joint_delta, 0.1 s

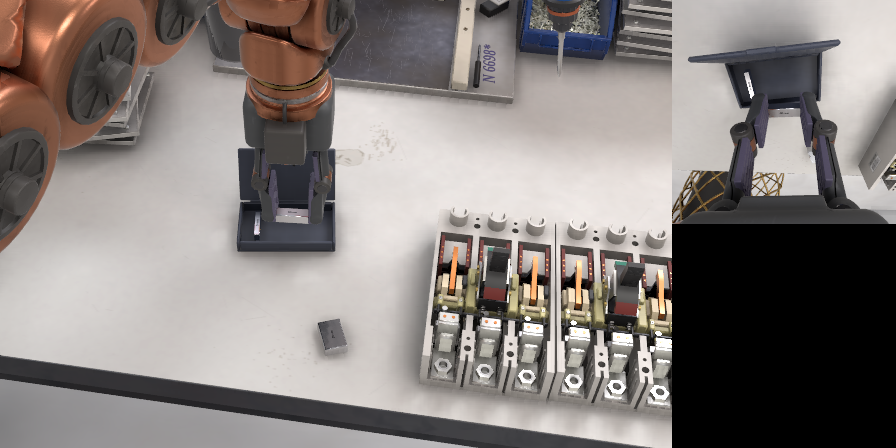R joints -45 19 10 12 -10 25 -19, 603 349 50, 0 0 -100, 77 -64 0, 29. Torso joints 548. Camera 276 -159 675, 40 55 -73, 81 -59 1

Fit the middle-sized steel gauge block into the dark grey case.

R503503498500504495459492
